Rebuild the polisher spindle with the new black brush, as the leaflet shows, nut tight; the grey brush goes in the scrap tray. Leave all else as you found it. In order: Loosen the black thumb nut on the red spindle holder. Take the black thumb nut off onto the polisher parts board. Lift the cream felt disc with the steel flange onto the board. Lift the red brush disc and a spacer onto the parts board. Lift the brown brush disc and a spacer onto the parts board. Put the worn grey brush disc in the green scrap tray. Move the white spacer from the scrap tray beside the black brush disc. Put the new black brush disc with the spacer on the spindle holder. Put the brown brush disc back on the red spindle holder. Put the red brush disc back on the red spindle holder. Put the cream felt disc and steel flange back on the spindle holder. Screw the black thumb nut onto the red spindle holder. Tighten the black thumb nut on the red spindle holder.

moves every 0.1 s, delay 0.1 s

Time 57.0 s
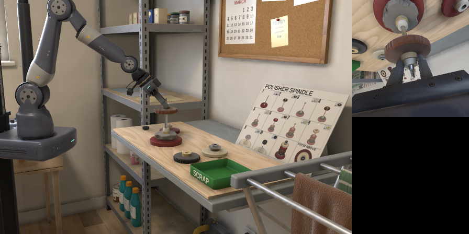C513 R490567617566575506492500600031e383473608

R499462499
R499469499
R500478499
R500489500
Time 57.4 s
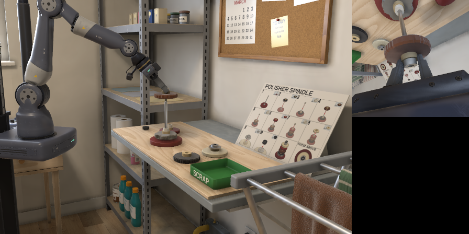C513 R489554617566575506492500600031e377471607

hold
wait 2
R499499499
R498498500500499500500
R492494507500498500500
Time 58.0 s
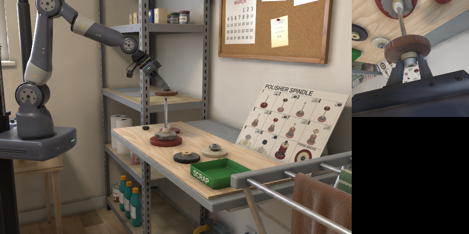C513 R490553617566575506492500600031e376471607

R484491515500496500500
R477497523500494500500
R474508528500494500500
R476522525500494500500
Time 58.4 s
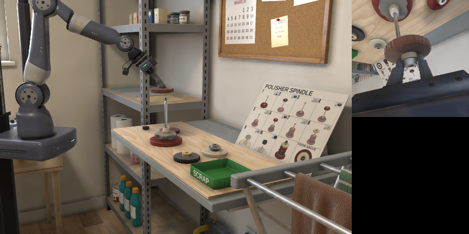C513 R482552624565575510485500599031e369469608

R481532520500494500500
R484538517500495500500
R484540516500496500500
R484539515501496500500
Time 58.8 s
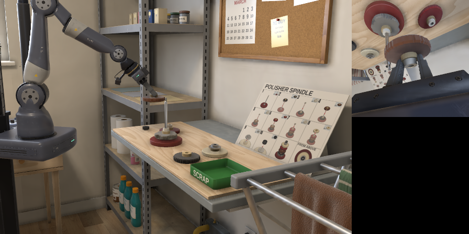C513 R474566633564575515477500597031e373470610

R484540515501495500500
R485539515500495500500
R485539515500496500500
R486538514500496500500
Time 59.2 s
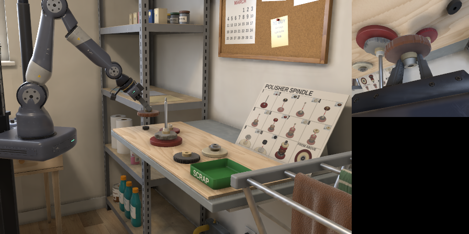C513 R468584640563575519471500596031e383473614

R488536512500496500500
R491533509
R495529505500498500500
R497522501
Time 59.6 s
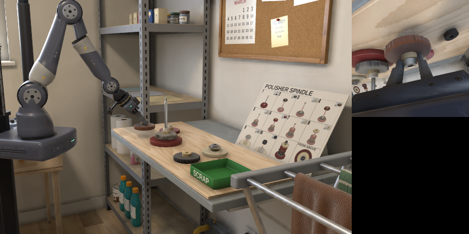C513 R463599645562575522467500594031e395479620

R498514499
R499507499
R500504499
hold
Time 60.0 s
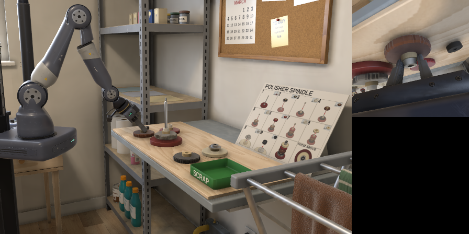C513 R463605645562575522466500594031e399482622

R499499499500500500513
hold
hold
hold
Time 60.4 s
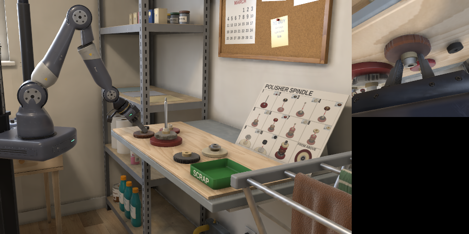C513 R463605645562575522466500594044e399482622

hold
hold
R500487500
R501476498501501500515
R505473488501503500500
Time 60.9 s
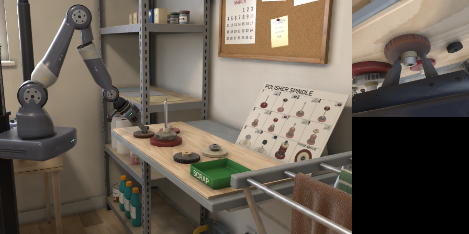C513 R463603645562575522466500594044e397481621

R512477476500506500500
R519482466500509500500
R523485458500511500500
R524487455500512500500
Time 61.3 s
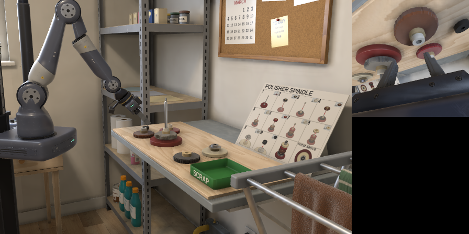C513 R469593634564575516476500597059e390476613

R523488457500511500500
R518490464499508500500
R512493474499505500500
R506496486500503499500
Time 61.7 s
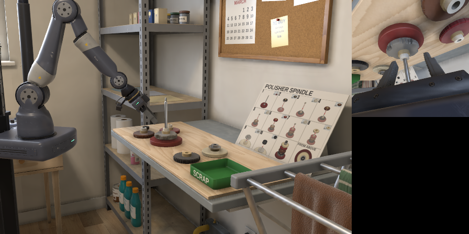C513 R479588618565576507490500599059e391476609

R502498494
hold
hold
R507508500
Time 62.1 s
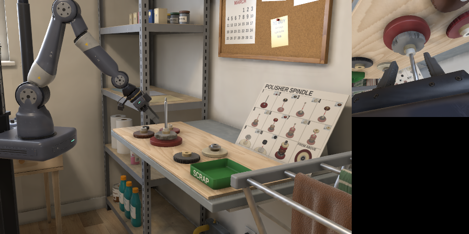C513 R480588616566575506491500600059e391476608

R515516501
R519521501
R518520501
R514516500500500500500
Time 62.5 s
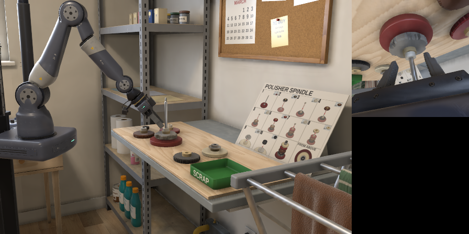C513 R486595617566575506491500600059e401482609

R508510500
R503504500
hold
hold
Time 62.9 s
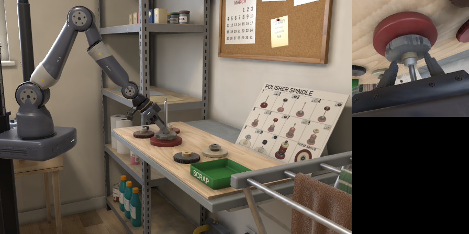C513 R490599617566575506491500600059e405484609

R499499499500500500466
hold
hold
hold
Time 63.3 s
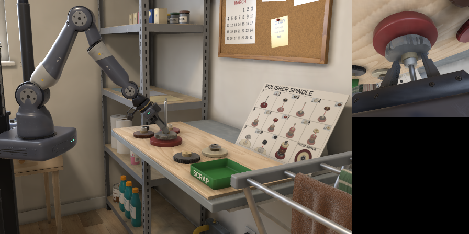C513 R490599617566575506491500600040e405484609

hold
hold
hold
R499499500500500500492
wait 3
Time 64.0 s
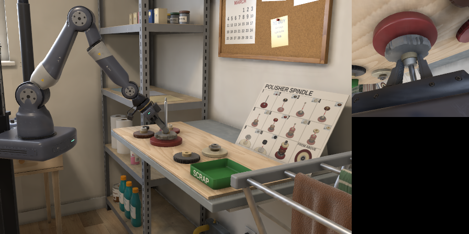C513 R490599617566575506491500600031e405484609

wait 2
R499488499
R500476499
R499465499
R499460500
R499456500
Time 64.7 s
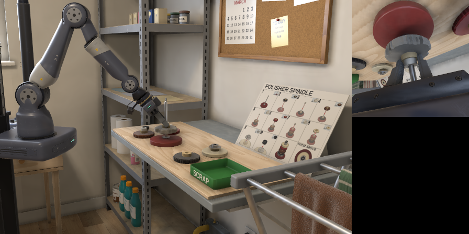C513 R490588617566575505491500600031e395478609

R499457500
R500457499
R500457499
R500457499
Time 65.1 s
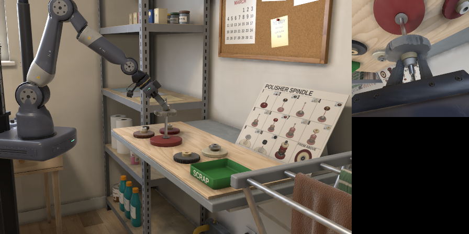C513 R490569617566575506491500600031e383473608

R499460500
R499467500
R501477497
R506488486500503500500
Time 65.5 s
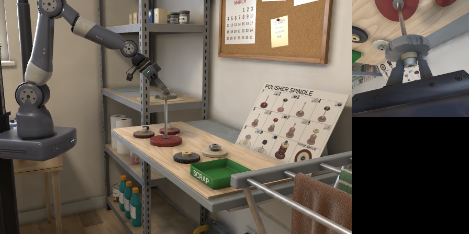C513 R489555617566575506491500600031e377471607

R511495474500506500500
R515499463500507499500
R517501456500509499500
R519502453500509500500
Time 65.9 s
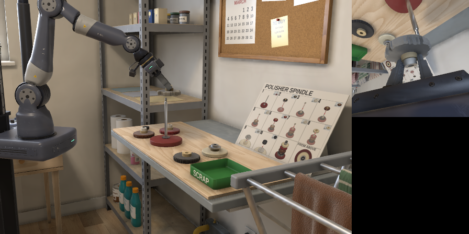C513 R495552605566575500500500600031e381472604

R519504454500509500500
R519508454500509500500
R517511455500508499500
R517514455500507499500
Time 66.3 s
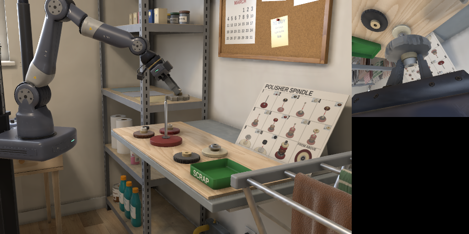C513 R504555585565575492513500599031e391476599

R517516456499507500500
R517519459499507500500
R516522459500507499500
R516522459500506499500
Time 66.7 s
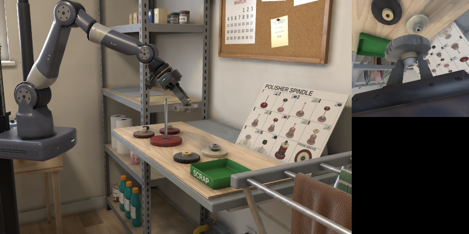C513 R512563567564575485523500597031e402483592

R516522459500506500500
R516522459500506500500
R515522460500505500500
R515522460499505500500
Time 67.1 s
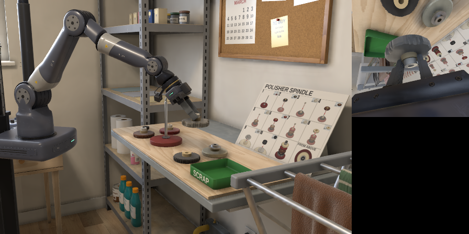C513 R520573549562575480531500595031e413493584

R516522460499505499500
R516522460500505499500
R516521460500505499500
R515521460500505500500
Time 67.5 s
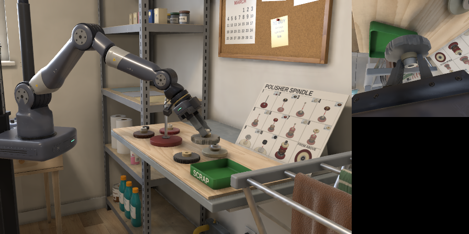C513 R528583532561575475538500592031e422507575

R515521463500504500500
R512517469499503499500
R508512478499502499500
R504504489
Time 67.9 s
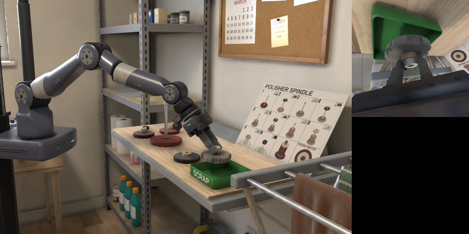C513 R535592517560575471543500590031e428522568

R501501497
hold
hold
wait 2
R499498501
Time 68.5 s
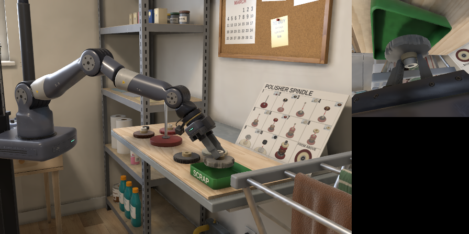C513 R536593515559575471544500590031e428524568

hold
R499498501
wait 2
R499507500
R499516500
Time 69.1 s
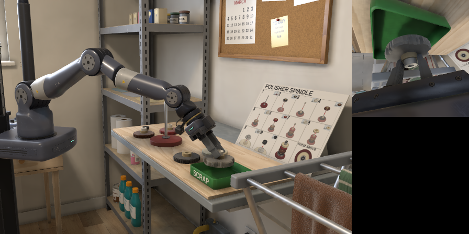C513 R536593516559575471544500590031e428524568

R499521500
R498519501
R498515501
R499510500
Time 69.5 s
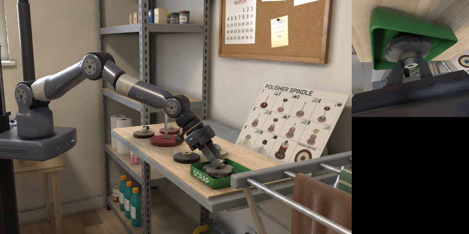C513 R535602516559575471544500590031e429528567

R499506500
R499503500
hold
R499499500500500500513
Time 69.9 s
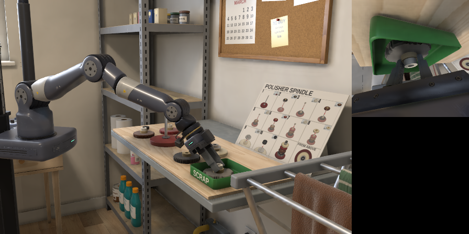C513 R535604516560575471544500590031e430529567

hold
hold
hold
hold
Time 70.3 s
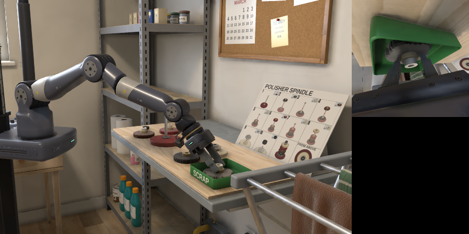C513 R535604515559575471544500590044e430529567

hold
R500495501
R500492501
R500492501
R499495501
hold
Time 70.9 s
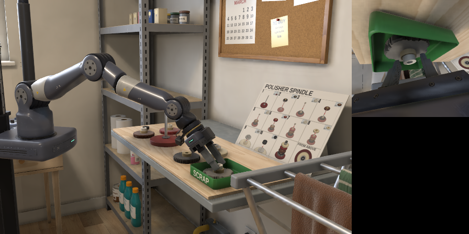C513 R536602516559575471544500590044e430528567

hold
R499499500500500500473
hold
hold
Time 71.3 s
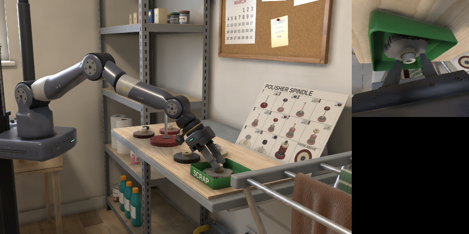C513 R536601516559575471544500590034e430527567

hold
hold
hold
R499499500500500500491
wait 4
R498489502
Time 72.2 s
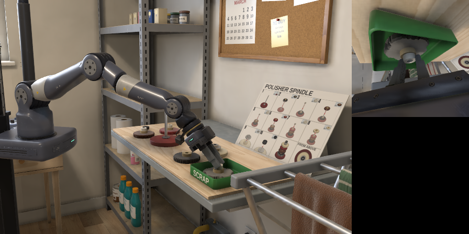C513 R536601516559575471544500590024e430528567

R496480506
R490482519500498500500
R482493533500497500500
R477499542500496500500
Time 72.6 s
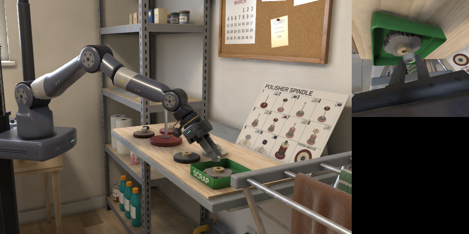C513 R531596523560575472542500591024e426516571

R475501546500495500500
R474502548501495500500
R474503549501494501500
R475503547500494501500
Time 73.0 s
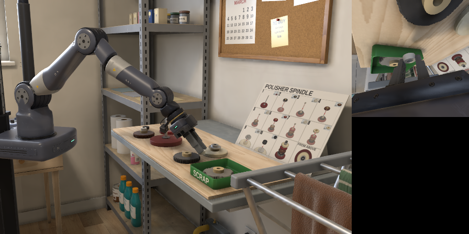C513 R520597544562575477535500594024e420503580

R477502544500495500500
R481501535500495500500
R486501525500496500500
R492500513
